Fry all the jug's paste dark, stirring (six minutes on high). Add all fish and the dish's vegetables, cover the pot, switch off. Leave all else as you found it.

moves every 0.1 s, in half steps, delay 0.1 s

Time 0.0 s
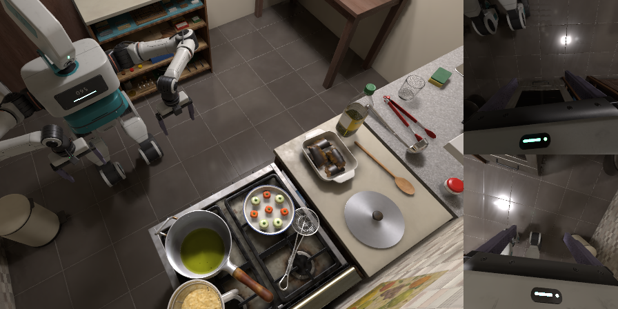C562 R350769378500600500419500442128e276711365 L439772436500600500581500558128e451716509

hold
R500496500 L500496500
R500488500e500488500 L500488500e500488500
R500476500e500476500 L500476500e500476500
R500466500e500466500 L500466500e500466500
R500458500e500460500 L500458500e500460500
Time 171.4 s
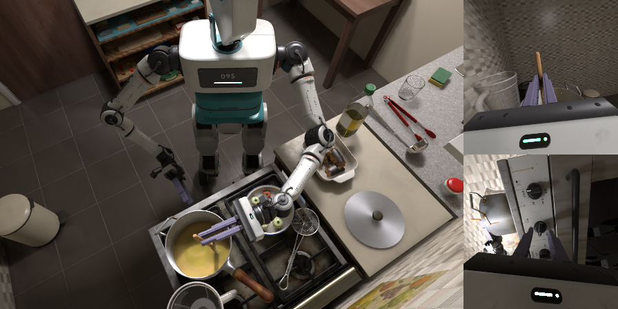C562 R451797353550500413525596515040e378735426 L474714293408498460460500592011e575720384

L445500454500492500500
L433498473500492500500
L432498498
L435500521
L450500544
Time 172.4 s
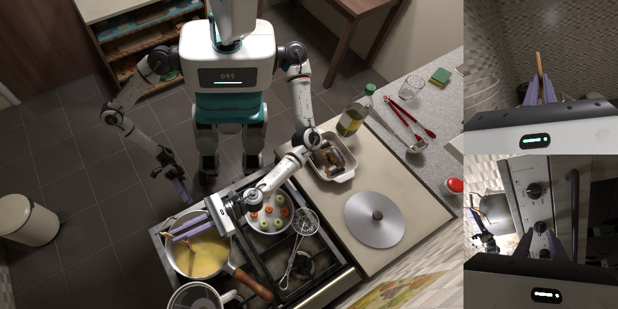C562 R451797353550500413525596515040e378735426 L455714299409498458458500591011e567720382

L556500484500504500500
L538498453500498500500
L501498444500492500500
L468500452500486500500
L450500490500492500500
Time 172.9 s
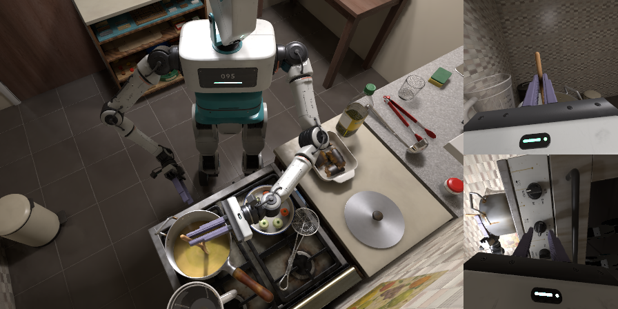C562 R451797353550500413525596515040e378735426 L465714293409498459459500591011e570719383

L454500529500500500500
L487498553500506500500
L524500559500512500500
L553500534
L564500502500506500500
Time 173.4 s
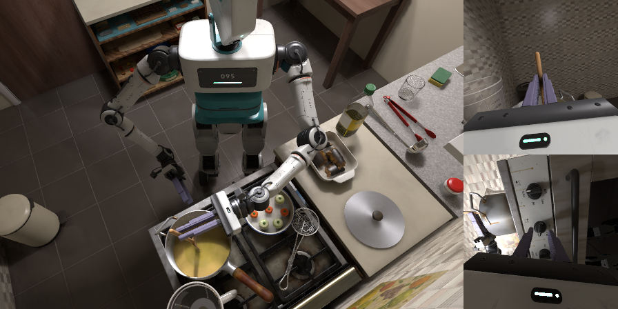C562 R451797353550500413526596515040e378735426 L460714300409498460460500591011e571720383

L554500468500500500500
L537500441500496500500
L509498430500492500500
L484500429500490500500
L458500444500492500500
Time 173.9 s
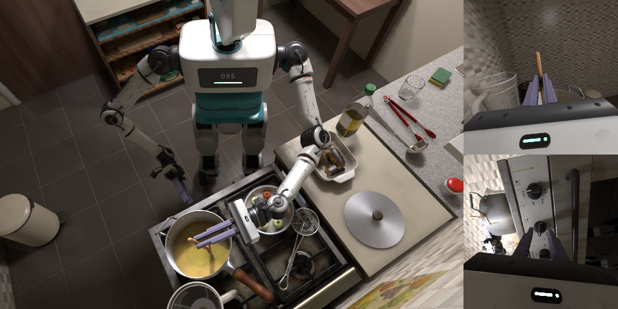C562 R451797353550500413525596515040e378735426 L471714291409498459459500591011e571719383

L440500461500492500500
L430500487
L432498509
L441500534
L453502552500502500500
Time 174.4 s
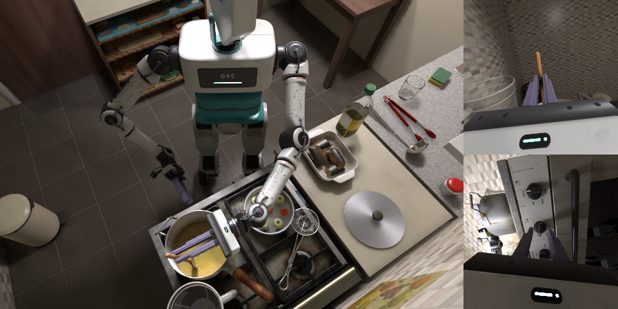C562 R451797353550500413526596515040e378735426 L455714283411498455455500589011e552715380

L471500566500504500500e545514505
L492498572500506500500e563508504
L516500571500508500500e572508508
L535502564500510500500e575506513
L551500549500508500500
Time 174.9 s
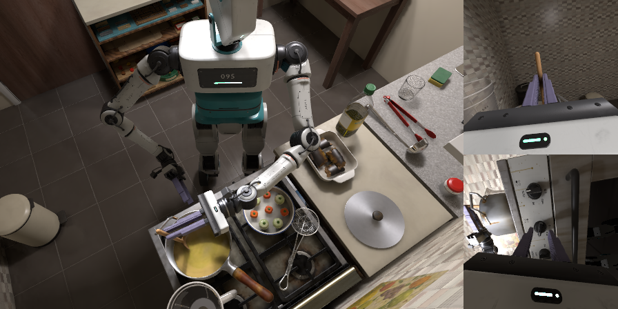C562 R451797353550500413525596515040e378735426 L450714301410498457457500590011e565719381

L563498530500506500500
L569498506500506500500
L569498485
L558500463
L544500451497498501500
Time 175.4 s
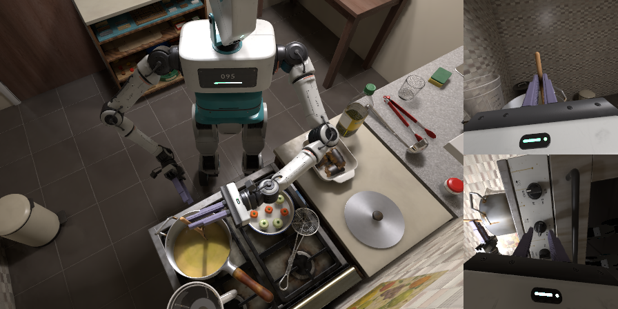C562 R451797353550500413525596515040e378735426 L467714306408499462462499592011e581720386

L523500464
L507500488
hold
hold
hold
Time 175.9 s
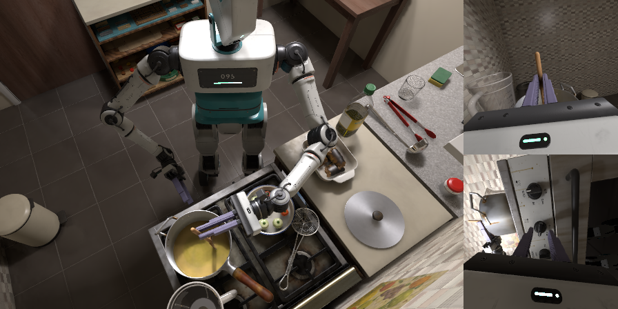C562 R451797353550500413525596515040e378735426 L473714299408498461461500592011e580721386

hold
hold
hold
hold
hold
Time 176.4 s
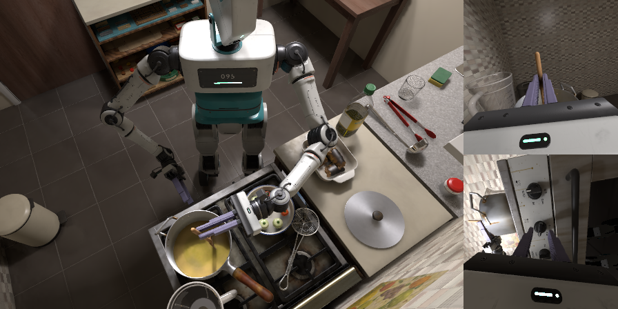C562 R451797353550500413525596515040e378735426 L473714299408498461461500592011e580721386

L498498467500498500500
L491498436500494500500
L472500435501492498500
L455502447501490498500
L440498472500492500500
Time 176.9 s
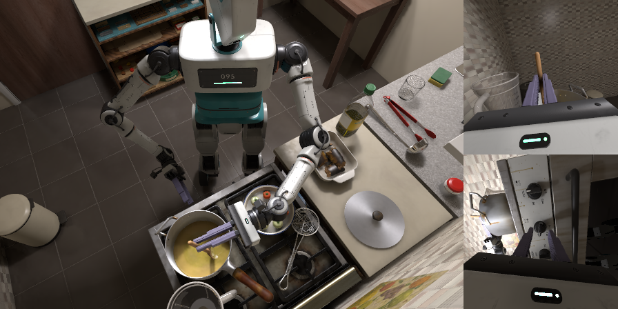C562 R451797353550500413525596515040e378735426 L470714289409498459459500591011e570718382

L434500499500494500500
L442500531
L463500554500502500500
L499500562500510500500
L529500555500514500500
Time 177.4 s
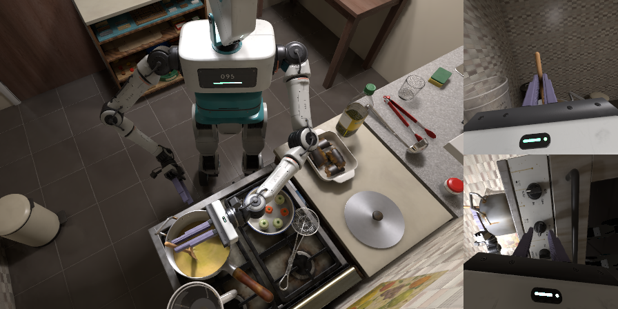C562 R451797353550500413526596515040e378735426 L456714292411498455455500589011e563718381

L549502524
L553500487
L524500456500496500500
L489500442500488500500
L455498467500490500500
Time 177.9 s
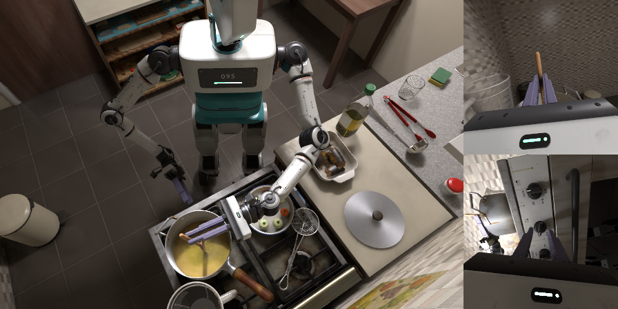C562 R451797353550500413525596515040e378735426 L465714294409499459459500591011e570719383

L441498502
L455500538500502500500
L479500563500506500500
L512502565500508500500
L539500557500510500500
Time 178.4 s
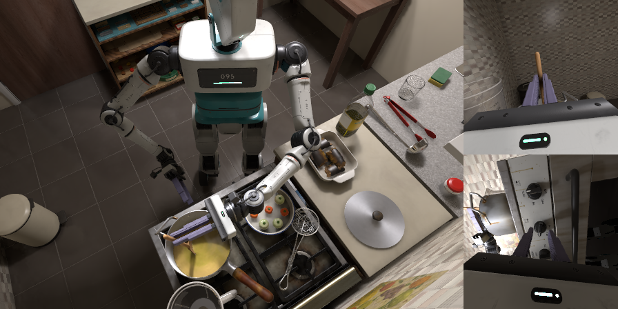C562 R451797353550500413526596515040e378735426 L454714297410499457457500590011e566719382

L560498533500508500500e564502517
L569498506e552502517
L565500477e526504511
L553500455
L532500437500496500500
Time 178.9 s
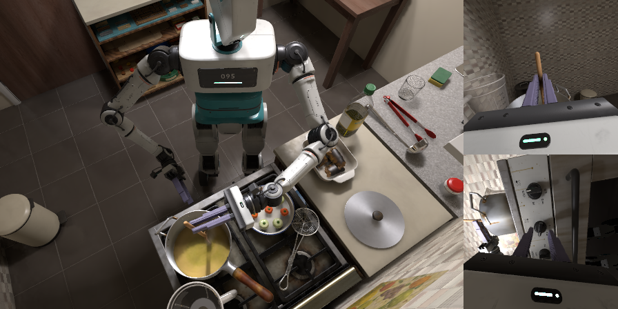C562 R451797353550500413525596515040e378735426 L469714303408499461461500592011e580720386

L512498427500492500500
L488498428500492500500
L468500435500492500500
L447500450500492500500
L435500469500492500500
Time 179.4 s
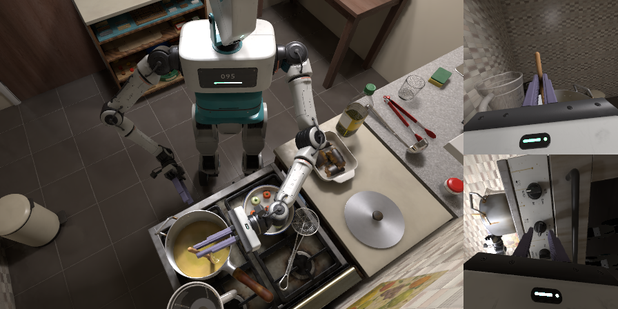C562 R451797353550500413525596515040e378735426 L471714285409498458458500591011e565717381

L429500493
L433500512
L441500534
L452500554500502500500
L474498565500504500500
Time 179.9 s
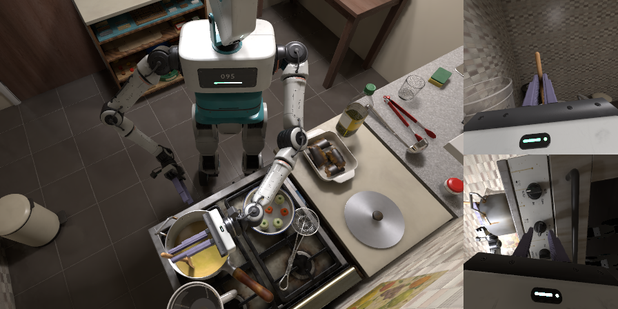C562 R451797353550500413526596515040e378735426 L453714285411498455455500589011e552715380

L493500571500506500500
L517500570500508500500
L536500564500510500500
L553500545500508500500e574502515
L564500524500508500500e562502517
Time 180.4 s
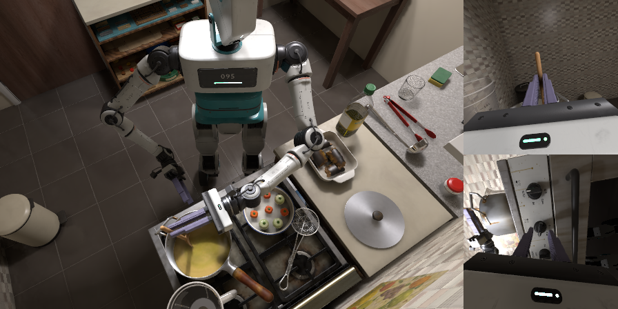C562 R451797353550500413525596515040e378735426 L453714303409499459459500591011e569719382

L568498497e543506515
L563498472e520504508
L543500448500498500500e491498496
L520498435499494502500e465494486
L488498435500492500500
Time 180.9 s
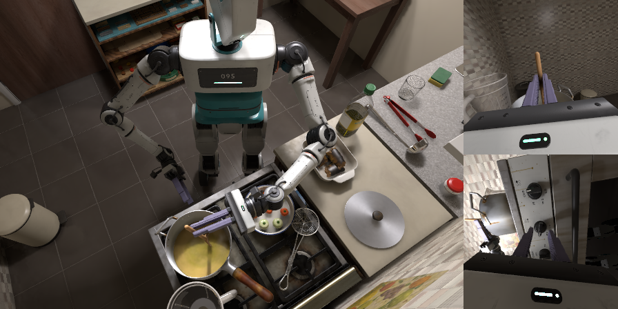C562 R451797353550500413525596515040e378735426 L469714300408499461461500592011e578720385

L464500445500490500500
L445500476500490500500
L441500506
L464498541500502500500
L496500559500510500500
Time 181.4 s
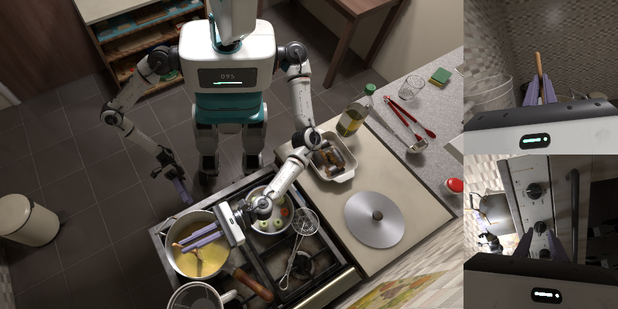C562 R451797353550500413526596515040e378735426 L460714290410498455455500590011e564718381

L533502541500510500500
L553500508500508500500
L542498470500500500500
L517500442500492500500
L478498442500490500500
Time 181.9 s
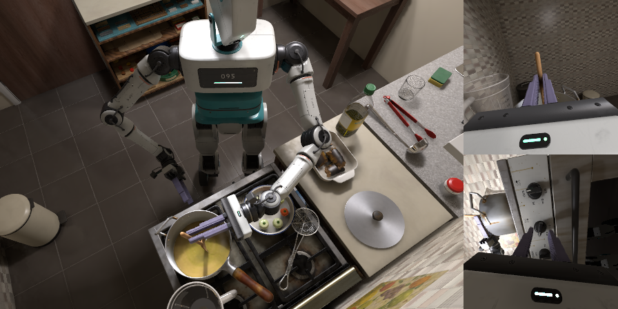C562 R451797353550500413525596515040e378735426 L467714295408498460460500592011e572719383

L451500456500490500500
L438500488
L436500519
L451498547500502500500
L471500562500506500500
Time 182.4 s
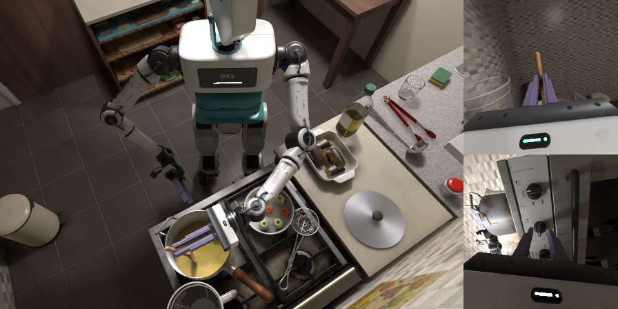C562 R451797353550500413525596515040e378735426 L456714287411498455455500589011e558717380

L489500543
hold
hold
hold
hold
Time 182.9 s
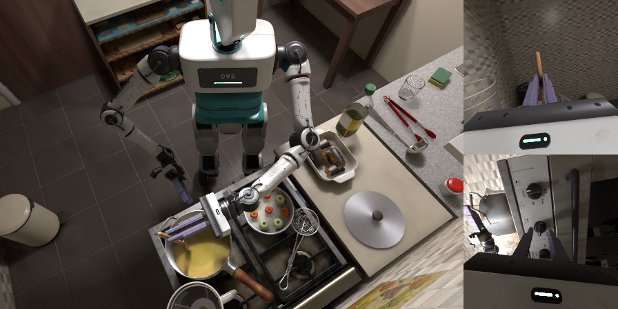C562 R451797353550500413525596515040e378735426 L451714297410498457457500590011e563718381

L514500529500504500500
L529502557500508500500
L549500554500508500500
L561498536500506500500
L567498510
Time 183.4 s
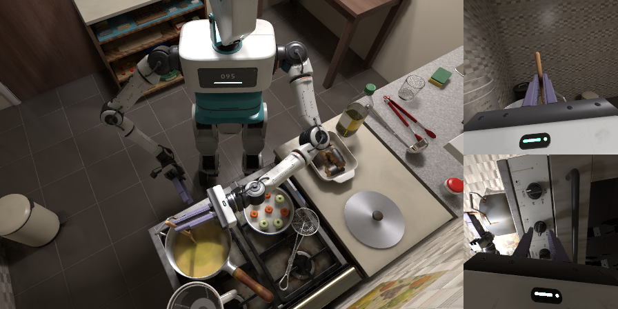C562 R451797353550500413525596515040e378735426 L455714305408498460460500592011e574719383

L569500489
L561500466
L548498446
L526500435500496500500e470490484
L508500428500494500500e451482476
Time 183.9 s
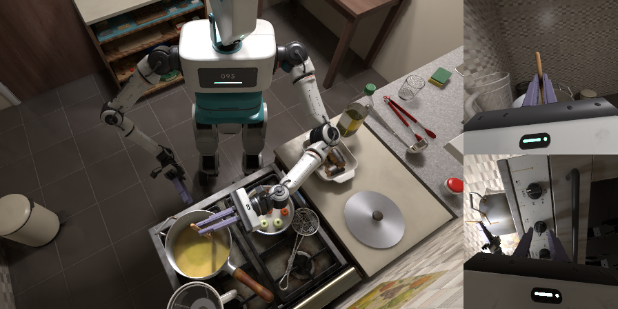C562 R451797353550500413525596515040e378735426 L473714302408498462462500592011e581720386

L486498428498492499500
L466500434500492500500
L448500453500492500500
L437500470500492500500
L430500491
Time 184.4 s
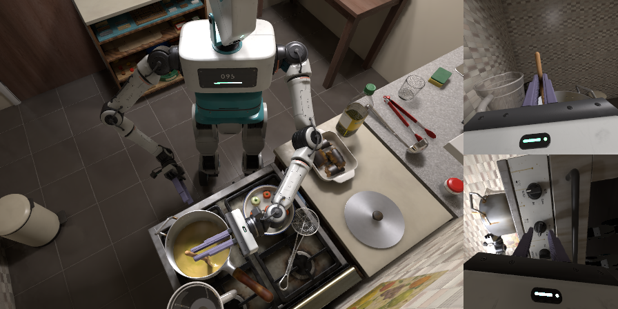C562 R451797353550500413525596515040e378735426 L468714283410498457457500590011e562715380

L432500513500496500500
L444500538
L460500557500502500500
L483500569500506500500
L506500571500508500500
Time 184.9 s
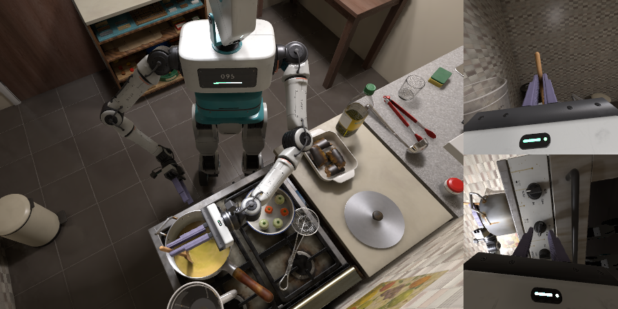C562 R451797353550500413525596515040e378735426 L452714289411498455455500589011e557717380

L534500561500510500500
L553500545500510500500
L563500515500508500500
L561498482
L538500453500500500500
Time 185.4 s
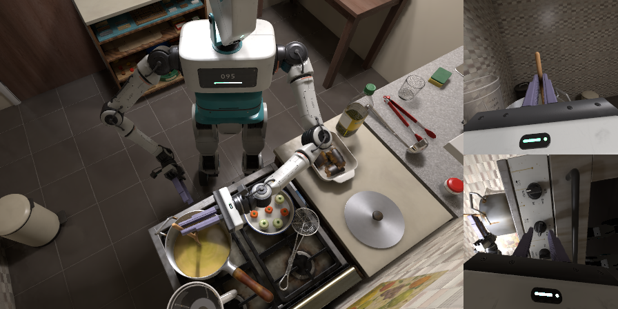C562 R451797353550500413525596515040e378735426 L460714303408498460460500592011e575720384

L510500437500494500500
L473498448500488500500
L450498473500488500500
L454498518500496500500
L475500550500506500500
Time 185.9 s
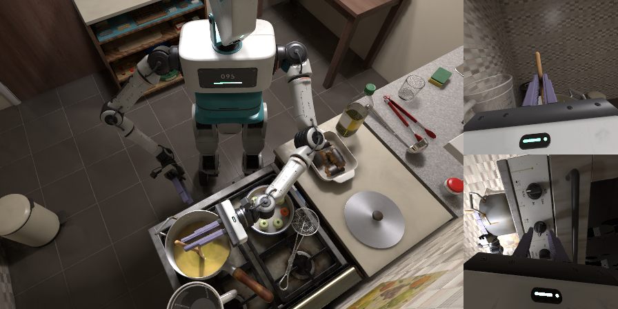C562 R451797353550500413525596515040e378735426 L463714291410498457457500590011e566718381

L515502554500510500500
L545500538500512500500e557502514
L559498502500506500500e539500509
L555498466500500500500e512496503
L530502441500494500500e477490488
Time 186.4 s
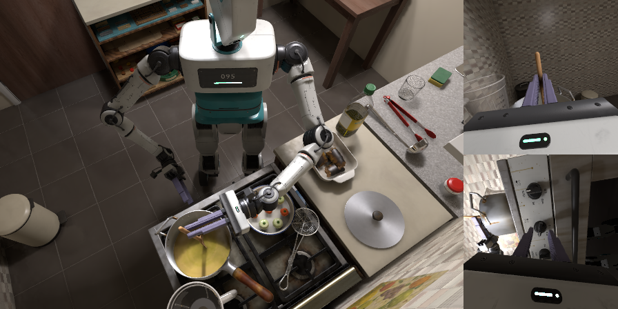C562 R451797353550500413525596515040e378735426 L464714300408498461461500592011e576719384

L500500431500492500500
L470498436500490500500
L449500451500490500500
L436500476
L430500502
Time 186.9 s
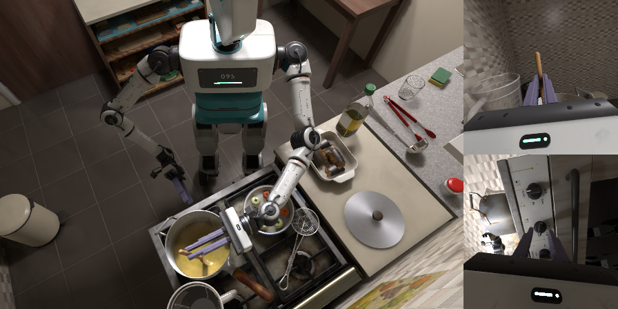C562 R451797353550500413525596515040e378735426 L466714285410498457457500590011e561716380

L437498528
L448500548500502500500
L470500563500504500500
L490500572500506500500
L514500572500508500500
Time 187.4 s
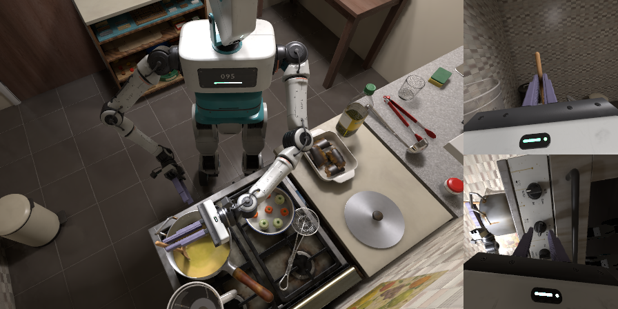C562 R451797353550500413526596515040e378735426 L449714293410498455455500590011e558717380

L532500565500508500500
L549500550500508500500
L562500534500508500500
L570498509
L570498487
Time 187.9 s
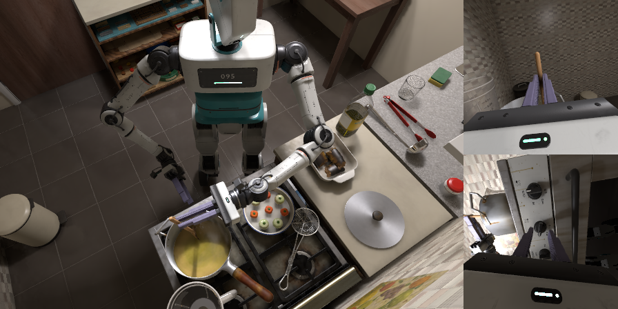C562 R451797353550500413525596515040e378735426 L459714308408499461461500592011e577719384

L560500464
L548500446
L526500435500496500500
L506500427498492499500
L481500430500492500500
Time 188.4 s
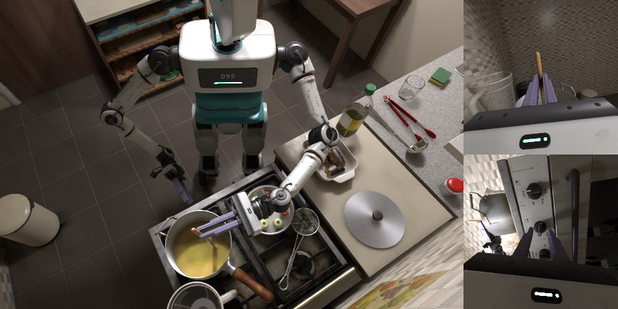C562 R451797353550500413525596515040e378735426 L474714297408498461461500592011e579720385

L462500439500492500500
L442498461500492500500
L433500484500492500500
L435500510
L444500531
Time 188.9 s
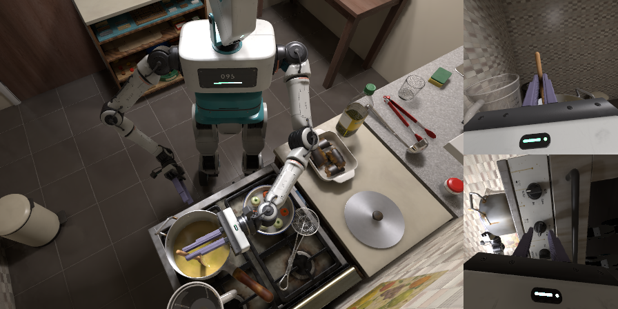C562 R451797353550500413525596515040e378735426 L464714285410498456456500590011e560716380

L468500526
L492500510
L499500502
hold
hold
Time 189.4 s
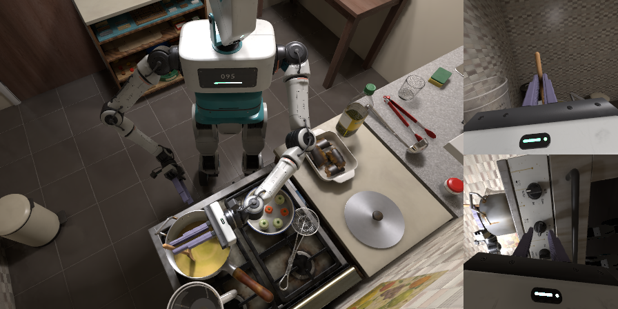C562 R451797353550500413525596515040e378735426 L455714289411498455455500589011e559717380

hold
hold
L502498531500504500500e532500502
L508498559500508500500e560504507
L531500558500510500500
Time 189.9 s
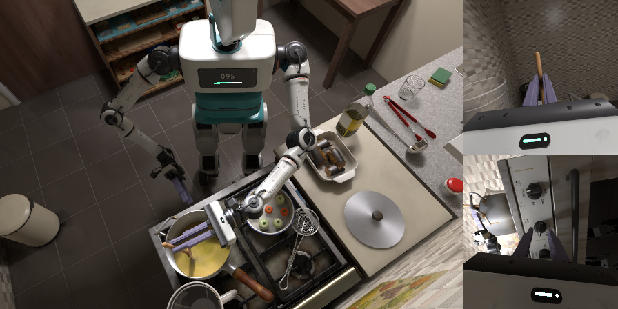C562 R451797353550500413526596515040e378735426 L454714292410498456456500590011e562717381

L551502534500512500500
L552502493500506500500
L538500459500498500500
L499498448500490500500
L464498455500486500500
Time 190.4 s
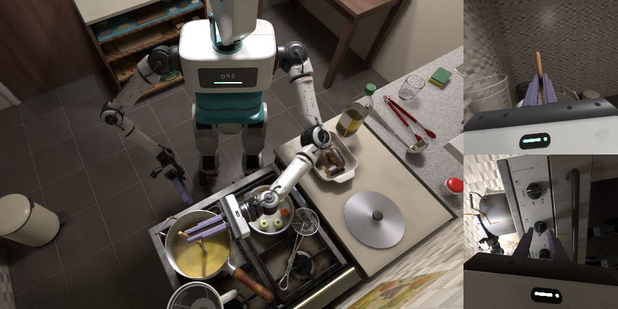C562 R451797353550500413525596515040e378735426 L465714295408498460460500592011e572718383

L447500493500492500500
L450500532500500500500
L481500557500508500500
L514500566500512500500
L544502550500510500500
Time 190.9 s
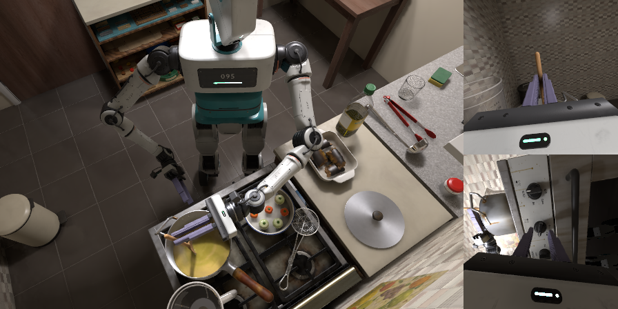C562 R451797353550500413526596515040e378735426 L456714297410498457457500590011e567718382

L563500526500506500500
L568498493
L559500466
L540502445500498500500
L520500430500494500500
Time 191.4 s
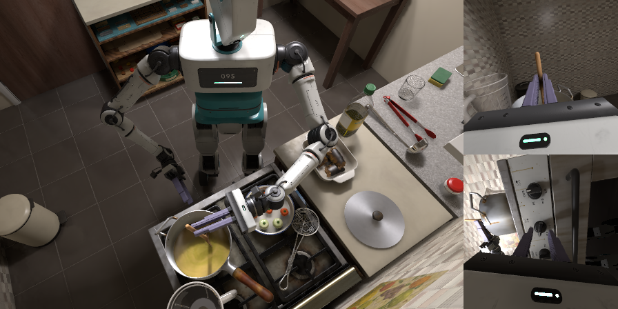C562 R451797353550500413525596515040e378735426 L471714300408498462462500592011e579719385

L493498428500492500500
L471498432500490500500
L450500447500490500500
L436500466
L431500489500494500500
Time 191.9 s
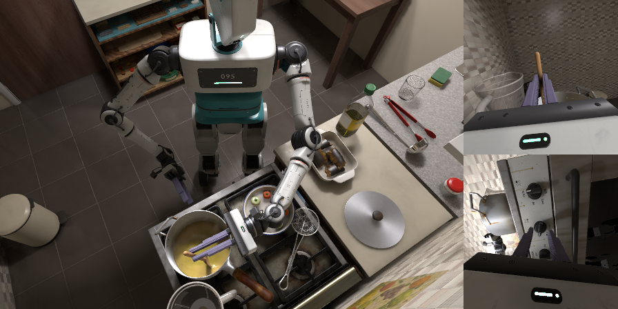C562 R451797353550500413525596515040e378735426 L467714283410498457457500590011e561715380

L431498511
L439500534500500500500
L451500551
L472500564500504500500
L490500572500506500500e561508503
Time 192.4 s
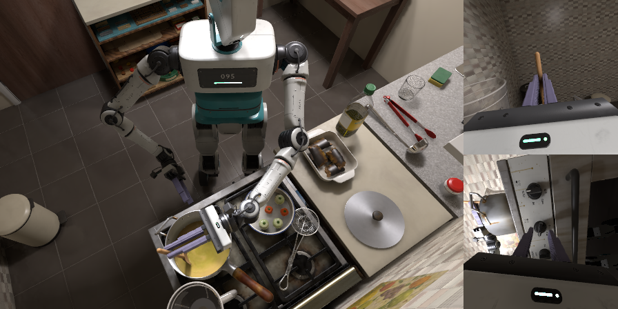C562 R451797353550500413526596515040e378735426 L450714288411498455455500589011e553716380

L515500571500508500500e573504506
L534500566500508500500
L551500551500508500500
L563498532500508500500
L569498506
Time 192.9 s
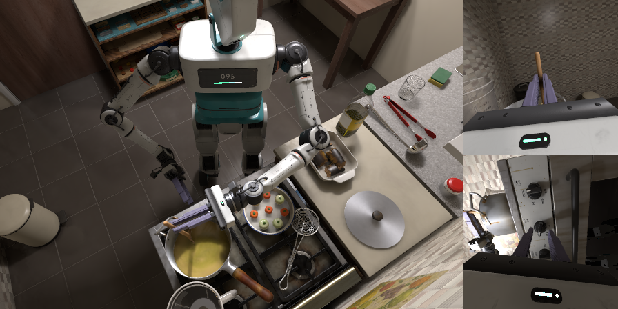C562 R451797353550500413525596515040e378735426 L455714305409498459459500591011e573718383

L567498479500504500500
L552500456
L536500439497498501500
L508500432499492502500
L484500433500490500500
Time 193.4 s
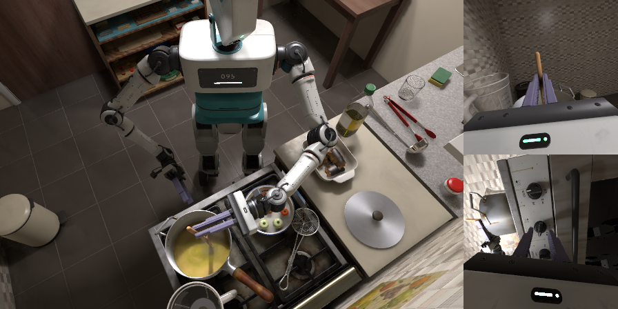C562 R451797353550500413525596515040e378735426 L470714300407498462462500593011e578719384

L458498449500490500500
L440500472501490498500
L441500508
L454498540500500500500
L490500556500508500500
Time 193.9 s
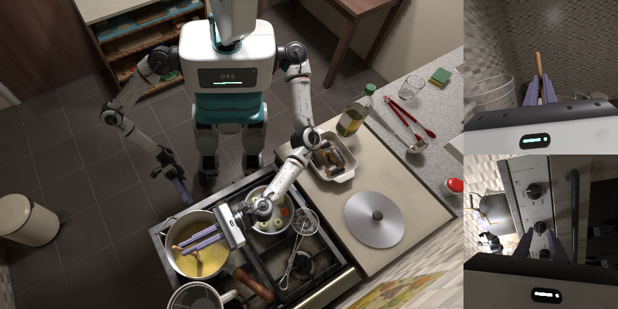C562 R451797353550500413525596515040e378735426 L461714288410498456456500590011e563717381

L523500555500514500500
L547500521
L551500482499502502500
L522500451500494500500
L487500441500490500500
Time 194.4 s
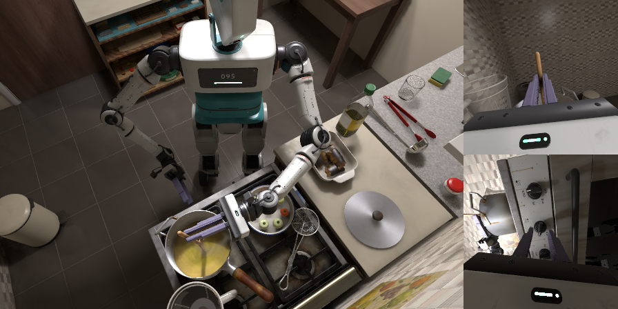C562 R451797353550500413525596515040e378735426 L465714296408498461461500592011e572719383

L454498460500490500500
L437502490
L440500525
L457500552500502500500
L488500566500506500500
